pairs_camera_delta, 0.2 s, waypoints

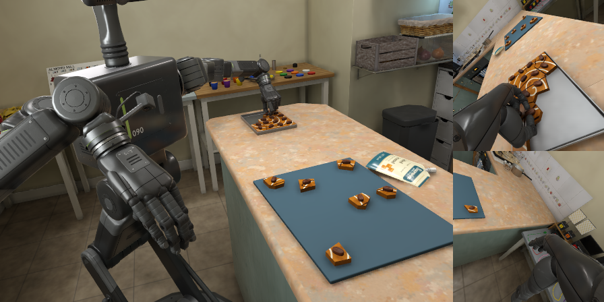R -104 118 548, 10 90 42, 79 18 -59, 96, tips 15 -12 123, 21 106 124, 4 106 125, -13 107 122, -28 104 102. L 196 -165 1577, 11 90 42, -33 -36 87, 5, tips 18 -32 107, 19 -58 109, 6 -45 62, -10 -42 56, -22 -42 51. Base. Camera 1458, -10 -90 -42

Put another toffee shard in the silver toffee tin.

R: position x=+0 y=+0 z=+0 | L: position x=+0 y=-2 z=-1 grip=+5 thumb thumb_x=+0 thumb_y=+4 thumb_z=+1 index index_x=+0 index_y=-2 index_z=+0 middle middle_x=+0 middle_y=+0 middle_z=+0 ring ring_x=+0 ring_y=+0 ring_z=+0 little little_x=+1 little_y=+1 little_z=+1 | base forward=+0 left=+0 turn_left=+0.0
